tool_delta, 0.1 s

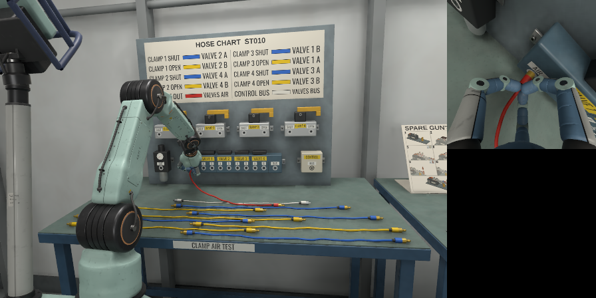R -164 369 1392, -8 72 69, 99 1 11, 3, tips 0 -10 131, 8 4 126, -7 7 132. Base. Camera 463, -1 19 98, 100 4 0

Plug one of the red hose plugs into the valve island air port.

R502502503500500500497t500509495i498499499m513490490 B500500500
